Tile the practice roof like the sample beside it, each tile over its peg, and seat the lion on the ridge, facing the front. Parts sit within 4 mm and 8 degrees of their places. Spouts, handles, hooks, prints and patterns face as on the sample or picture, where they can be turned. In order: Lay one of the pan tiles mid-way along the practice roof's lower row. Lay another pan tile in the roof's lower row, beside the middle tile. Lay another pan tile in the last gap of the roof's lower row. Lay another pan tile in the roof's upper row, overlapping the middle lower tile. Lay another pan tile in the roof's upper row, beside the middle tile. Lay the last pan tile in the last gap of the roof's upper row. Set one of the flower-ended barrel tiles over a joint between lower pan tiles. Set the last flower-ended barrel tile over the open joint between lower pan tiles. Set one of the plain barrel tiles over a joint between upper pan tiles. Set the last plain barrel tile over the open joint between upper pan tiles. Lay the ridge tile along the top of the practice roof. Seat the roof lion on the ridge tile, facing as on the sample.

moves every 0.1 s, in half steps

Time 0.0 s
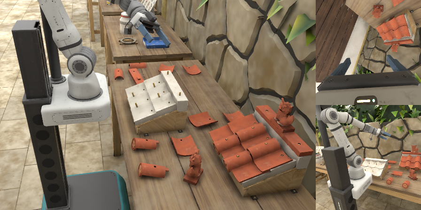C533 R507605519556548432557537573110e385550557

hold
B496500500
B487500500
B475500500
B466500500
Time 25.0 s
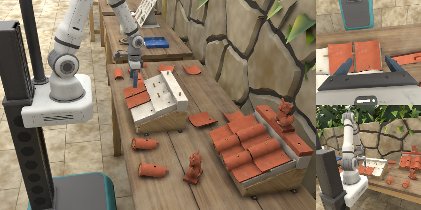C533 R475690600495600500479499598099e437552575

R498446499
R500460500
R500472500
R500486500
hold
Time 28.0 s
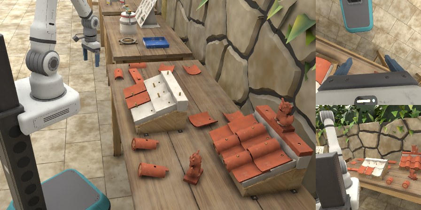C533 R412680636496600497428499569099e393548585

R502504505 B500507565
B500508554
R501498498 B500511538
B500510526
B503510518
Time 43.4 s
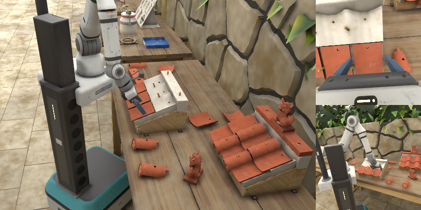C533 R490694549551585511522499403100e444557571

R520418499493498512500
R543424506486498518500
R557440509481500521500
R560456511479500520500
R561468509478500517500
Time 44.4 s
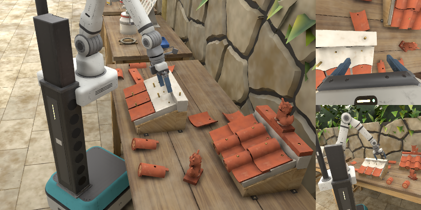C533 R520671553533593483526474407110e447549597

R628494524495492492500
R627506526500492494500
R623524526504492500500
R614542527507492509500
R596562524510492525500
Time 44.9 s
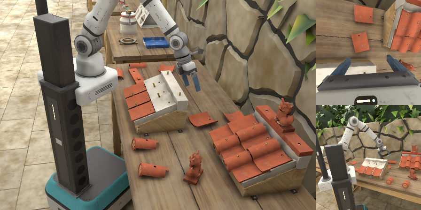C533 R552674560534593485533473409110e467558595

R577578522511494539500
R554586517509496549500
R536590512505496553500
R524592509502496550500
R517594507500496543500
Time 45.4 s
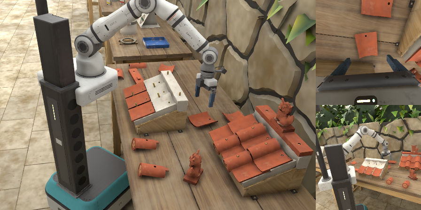C533 R565696564494600492543495410110e496585591

R511586504498498527500
R506574500499498513500
R500552500499498504500
R498534499
R500516500500500500500
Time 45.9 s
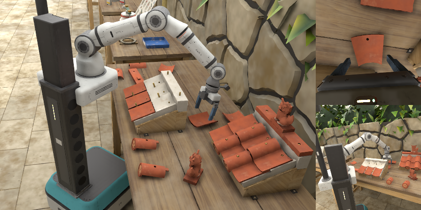C533 R567712565481598491545500411110e505601590

hold
hold
hold
R497508497
R496518494498500499500
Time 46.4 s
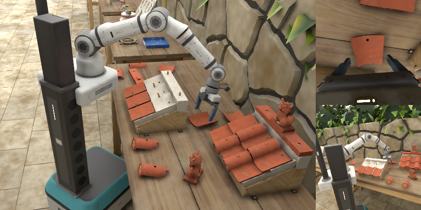C533 R567713564481598491545501411110e506602590

R494526493
R497524497
R498516499
R500508500
R498504499
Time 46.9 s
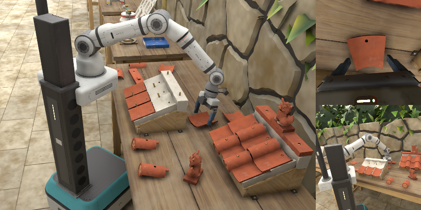C533 R566718564481598490545500411110e507605589

hold
hold
R500500500500500500476
hold
hold
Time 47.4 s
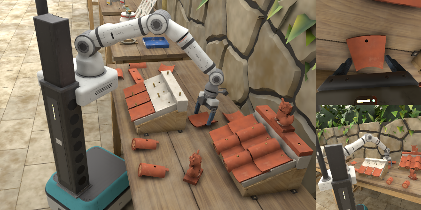C533 R566719563481598490545500411102e507605589

hold
hold
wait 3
R500482500
R500464500
R497436501501500496500
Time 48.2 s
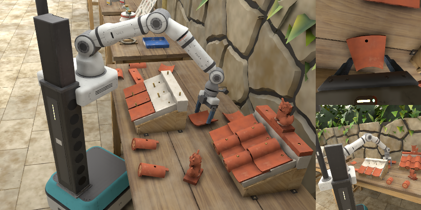C533 R566716563481598490545500411095e506603590

R495416502501502492500
R495396502499502476500
R495388502498504461500
R490386503497504447500
R486390503497504441500
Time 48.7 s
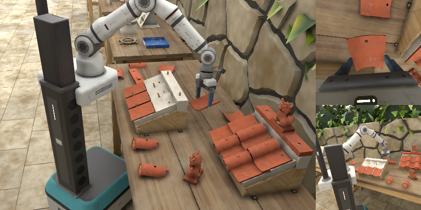C533 R565694564501599490542490410095e490577592

R476388508497506443500
R462386509495506451500
R439396513497508469500
R418414517501508487500
R397440522504508501500
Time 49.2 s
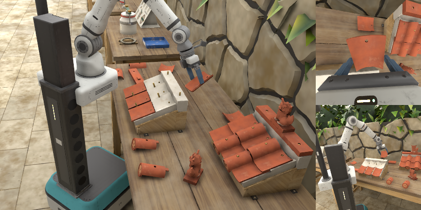C533 R552665567540590486529473408095e460554600

R384466523505508508500
R372494525510508519500
R370514526514508529500
R371528527519508535500
R373536528522508532500
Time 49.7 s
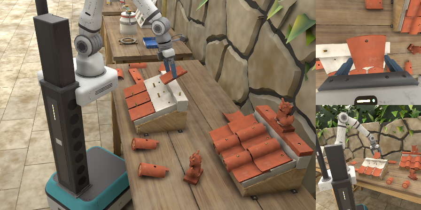C533 R520663573523597492526486404095e442546605

R383542525521508523500
R398546520516506513500
R430554516509504505500
R463558511504502501500
R489550506502502501500
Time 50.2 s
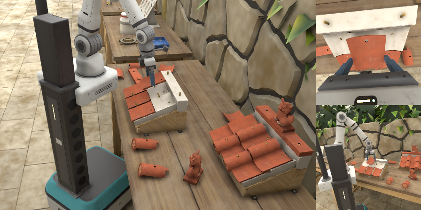C533 R498676578513599502522499402095e439546604

R501534503
R504514501
R502504501
hold
hold
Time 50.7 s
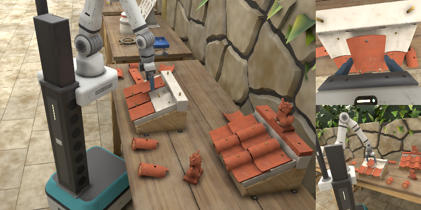C533 R498680578513599503521500402095e443547602

R502508501501500498500
R503516503
R507526503
R509530504498498499500
R512532502
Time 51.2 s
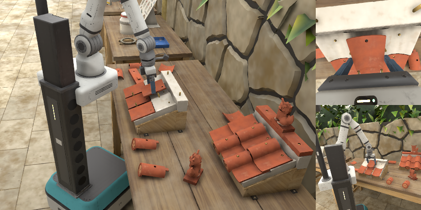C533 R500686579514599502522499402095e448549600

R510528502
R508522501
R506514502
R504510501
R504506501
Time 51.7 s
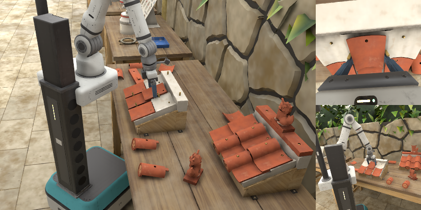C533 R502691579514599502522499402095e454551598

R502506501
R502504501
hold
hold
R500498500
hold
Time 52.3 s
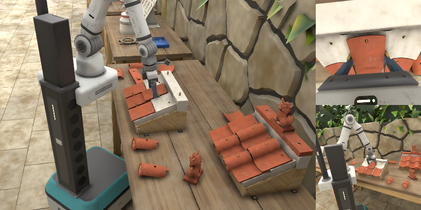C533 R502691579514599502522499402095e455552597

hold
hold
R500500500500500500510
R500500500500500500504
hold
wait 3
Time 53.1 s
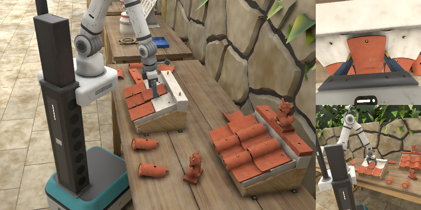C533 R502691579514599502522499402099e455552597

R496488500
R491472501500502500511
R489450517503504499500
R491438539503506499500
R503440574504518500500
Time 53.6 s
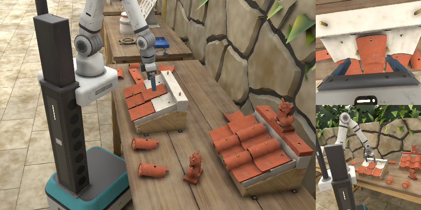C533 R500681584515599503518500402110e445548603

R517452601507530498500
R527466618510542495500
R531476624513548490500
R532484622514550486500
R532490617514550486500
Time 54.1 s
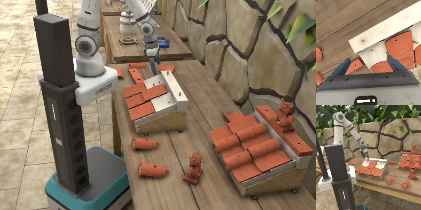C533 R507674614523597504480509402110e436545614

R531494613516548487500
R528498610518544488500
R527504612523544492500
R527510618526546495500
R529516625528548500500
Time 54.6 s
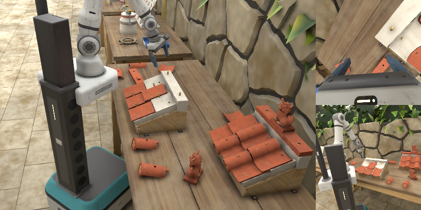C533 R514675642533594509444527421110e440545621

R526522630531548503500
R526530630532550506500
R525536630532550510500
R522540626532548517500
R519544621532546523500
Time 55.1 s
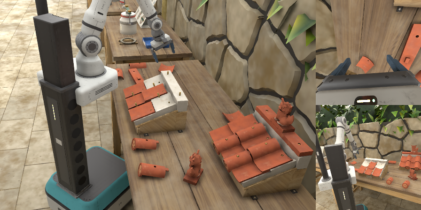C533 R519683674529593520415535461110e454552635

R516548618531544529500
R516552618530544533500
R516556618529546537500
R518562614526546538500
R519566606522540532500
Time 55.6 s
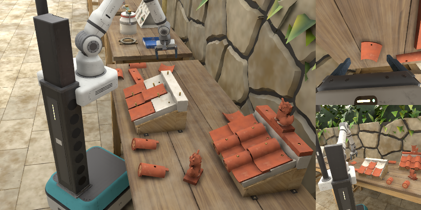C533 R523697703511593534401511504110e470565651

R517568595517534524500
R513564576511522515500
R511556556508514507500
R508544533
R504532517
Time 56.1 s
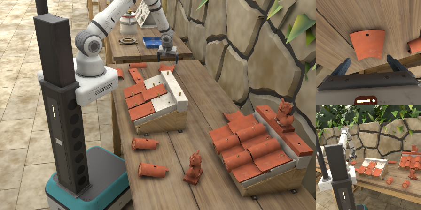C533 R526711718508592539402500519110e480580663

R504518506
R502506501500500500500
hold
hold
R495504496
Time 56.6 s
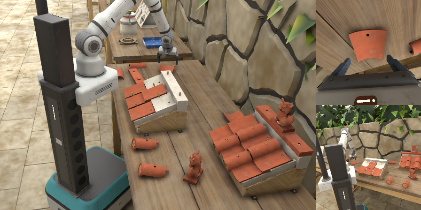C533 R526712719508592539402500519110e481582664

R491508495499502502500
R493514497
R497518501
R500524504
R500522504
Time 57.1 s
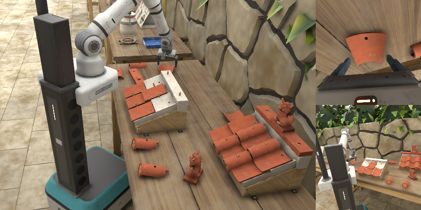C533 R525716719508592538402500520110e482584665

R501516503
R499508502
hold
hold
hold
R500500500500500500476
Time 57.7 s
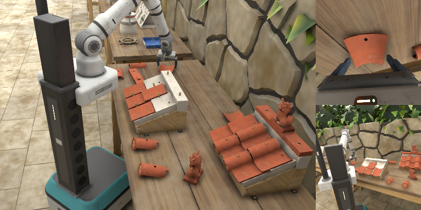C533 R525718719508592538402500520110e483586666

hold
hold
hold
hold
hold
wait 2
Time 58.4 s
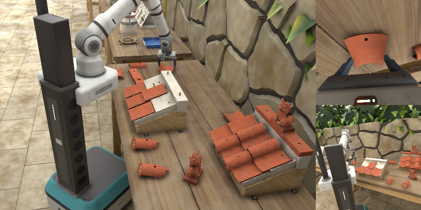C533 R525718719508592538402500520095e483586666

R501482498
R498462493500498500500
R494436476497492497500
R486420454495484492500
R482412431488470482500
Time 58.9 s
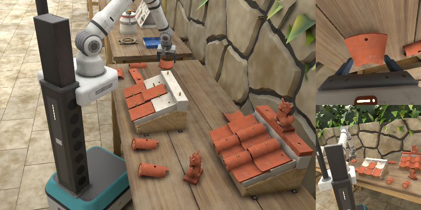C533 R524707715508593537401503515095e478577661

R478414412482458474500
R477420405477452465500
R478428401477452461500
R478434401475452460500
R477438399473452464500
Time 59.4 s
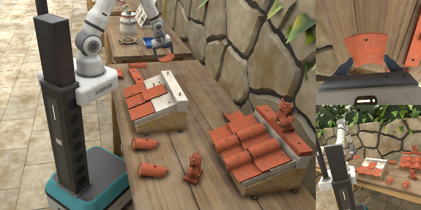C533 R518686689525593525411533468095e461558645

R473442393471448469500
R470444385470444478500
R466448377468442483500
R465452375468442490500
R463462374469442497500
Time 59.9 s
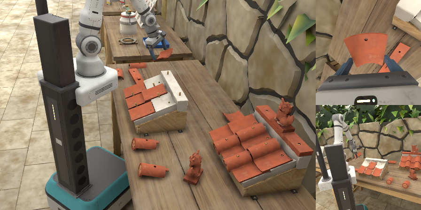C533 R510674662531594516440533427095e441546627

R462472376471442504500
R457482378473442513500
R454488381474444522500
R454496381478442528500
R454502381479442531500
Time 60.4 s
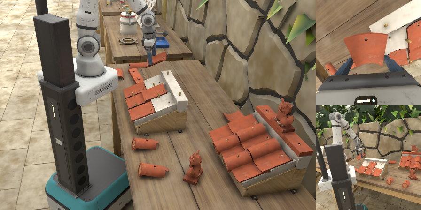C533 R498670629510599507488508401095e430544618

R456512382483444528500
R459520385487450523500
R469532402492464514500
R481540426495478507500
R495540457497488503500
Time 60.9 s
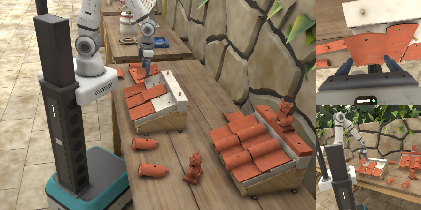C533 R491676606496600500519501402095e437545613

R503532482
R504518495
hold
hold
hold
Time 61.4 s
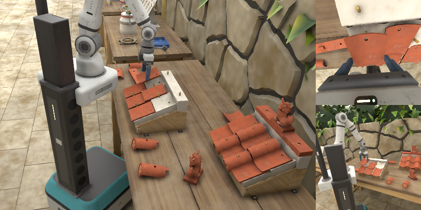C533 R491680604495600499521500402095e442546612

R502508501
R502518501502502501500
R506526502502504501500
R509530504
R511530504
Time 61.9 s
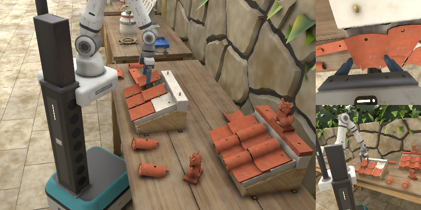C533 R493686604495600500519501402095e448548611

R512528502
R508522501
R506516502
R504510501
R504506500
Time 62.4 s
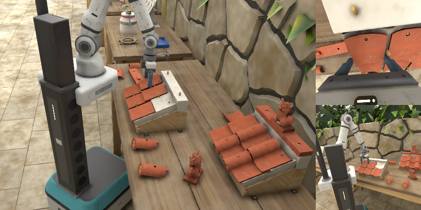C533 R494691605495600500519501402095e455550611

R503506499
R500504500500498500500
R502504501
hold
hold
R500500500500500500500
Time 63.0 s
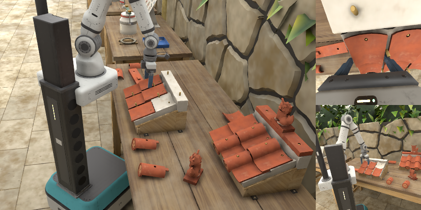C533 R495691605495600499521500402095e456551610

hold
hold
hold
R500498500
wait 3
R500500500500500500510
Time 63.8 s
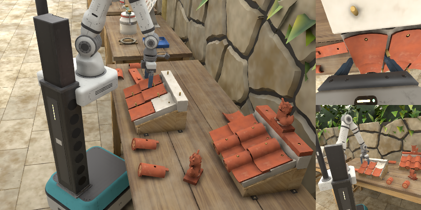C533 R495691605495600499520500402095e456550611

R500500500500500500504
hold
hold
hold
hold
hold
